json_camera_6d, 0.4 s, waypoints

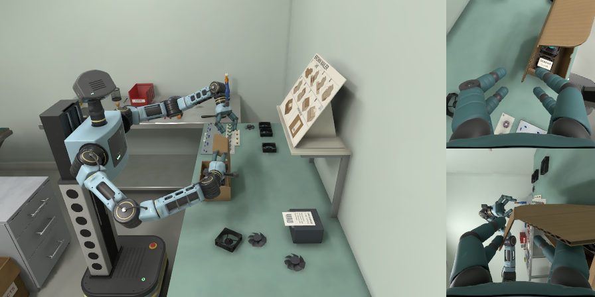R -5 53 1309, 20 -42 89, 3 91 42, 41, tips 18 -30 131, 19 27 131, -19 30 131, -19 -38 132. L 27 -100 1537, 25 97 -9, -94 21 -28, 44, tips 19 30 131, 19 -30 132, -19 -30 131, -19 30 131. Base. Camera 1698, -3 -87 -49
{"right": {"position": [-0.005, 0.053, 1.309], "rotation": [0.980, 0.059, -0.189, 0.026, 0.907, 0.420], "gripper": 0.041, "thumb": [0.018, -0.030, 0.131], "index": [0.019, 0.027, 0.131], "middle": [-0.019, 0.030, 0.131], "ring": [-0.019, -0.038, 0.132]}, "left": {"position": [0.027, -0.100, 1.537], "rotation": [0.255, -0.153, -0.955, -0.935, 0.212, -0.283], "gripper": 0.044, "thumb": [0.019, 0.030, 0.131], "index": [0.019, -0.030, 0.132], "middle": [-0.019, -0.030, 0.131], "ring": [-0.019, 0.030, 0.131]}, "base": [0.000, 0.000, 0.000]}

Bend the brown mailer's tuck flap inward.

{"right": {"position": [-0.003, 0.075, 1.322], "rotation": [0.968, -0.070, -0.243, 0.163, 0.908, 0.385], "gripper": 0.041, "thumb": [0.018, -0.029, 0.131], "index": [0.019, 0.027, 0.131], "middle": [-0.019, 0.028, 0.131], "ring": [-0.019, -0.030, 0.131]}, "left": {"position": [0.028, -0.100, 1.538], "rotation": [0.255, -0.153, -0.955, -0.935, 0.211, -0.284], "gripper": 0.044, "thumb": [0.019, 0.030, 0.131], "index": [0.019, -0.030, 0.132], "middle": [-0.019, -0.030, 0.131], "ring": [-0.019, 0.031, 0.131]}, "base": [0.000, 0.000, 0.000]}
